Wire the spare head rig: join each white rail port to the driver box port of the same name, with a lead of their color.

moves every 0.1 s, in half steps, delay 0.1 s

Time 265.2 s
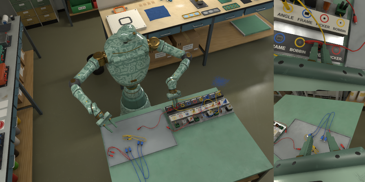C551 R424854447565557450439500421040e348819534 L548900524517582446404500471010e577842613

L498512501503500501500
L499504503500500500500
L498498501
L498496501
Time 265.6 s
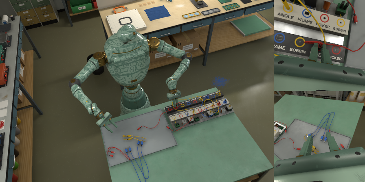C551 R424854447565557450438500421040e348819534 L548900524517582446404500471010e577842613

L498494501
L498494501498502501500
hold
hold
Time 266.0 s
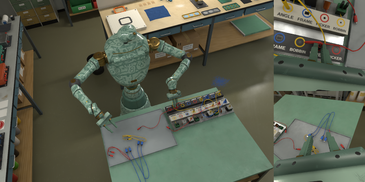C551 R424854447565557450438500421040e348819534 L548900524516583446404500471010e577842613

L500496500500500500530
L500498500
hold
L499500503
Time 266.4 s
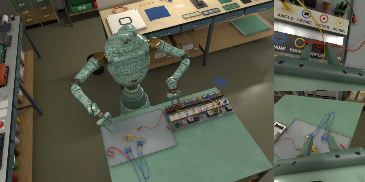C551 R424854447565557450438500421040e348819534 L548900524516583446404500471040e577842613

L499484510
L496464518
L494442526500496504500
L493430529504492512500
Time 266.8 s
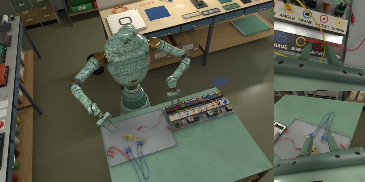C551 R424854447565557450439500421040e348819534 L547897525516583446404500471040e578840614

L497426524513482532500
L501430520520472550500
L508434511527464558500
L516442509530462556500
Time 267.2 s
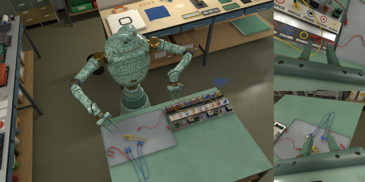C551 R424854447565557450439500421040e348819534 L546882530505588453410483459040e581832618

L524454507536462554500
L533464507539462552500
L541472508542462548500
L545480508544460544500
